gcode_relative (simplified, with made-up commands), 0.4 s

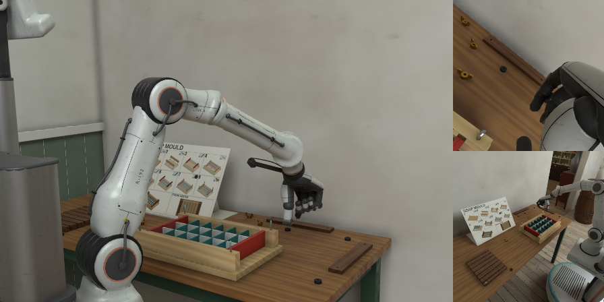R 688 -144 93, 3 4 -100, 100 8 3, 29, tips 23 32 155, 24 102 156, 9 62 105, -14 57 94, -30 56 84. Base. Camera -652 -774 558, 83 54 -16, 54 -84 -2

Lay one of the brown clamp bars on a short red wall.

G91 G1 X32.9 Y-25.8 Z-6.0 A0.0 B0.1 C-16.6 S28.8
